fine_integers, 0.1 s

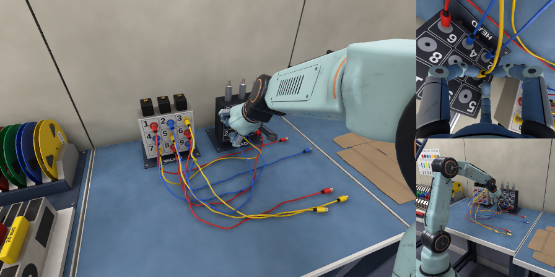R 569 -62 102, 64 1 -77, -14 99 -10, 26, tips 0 -21 133, 18 11 132, -17 11 132. Base. Head -18 38. Camera 76 183 488, 75 -24 -62, -31 -95 0
56928,-6166,10202,-2122,24357,-613,2579,0,-2147,13273,1795,1052,13219,-1725,1090,13245,0,0,0,-3135,6638

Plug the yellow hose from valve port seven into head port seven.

55366,-6315,11466,-2066,24835,-647,3021,0,-2196,13265,1772,1080,13249,-2565,1009,13486,11,1,1,-3131,6642
